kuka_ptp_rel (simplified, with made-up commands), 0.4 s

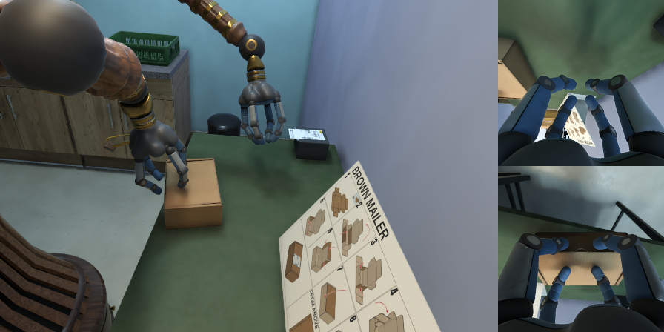R joints 25 90 -119 118 59 -67 55, 581 -22 886, 26 1 -97, 65 74 18, 71, tips 0 -46 179, 46 0 179, 1 45 179, -46 0 179. L joints 25 95 -127 65 -36 41 68, 876 108 942, 14 -49 -86, 56 76 -33, 32, tips 0 25 179, 26 0 179, 0 -26 179, -26 0 179. Torso joints 390. Base. Camera 667 -807 1453, 15 82 -55, 99 -13 6

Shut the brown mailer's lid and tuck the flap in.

R: PTP_REL {A1 -0.50, A2 -1.25, A3 -2.18, A4 1.32, A5 -11.20, A6 -2.24, A7 6.24}
R: GRIP(71.6)
L: PTP_REL {A1 2.37, A2 -1.19, A3 1.01, A4 -7.65, A5 2.86, A6 0.57, A7 3.17}
SET_torso({t1 0.8})
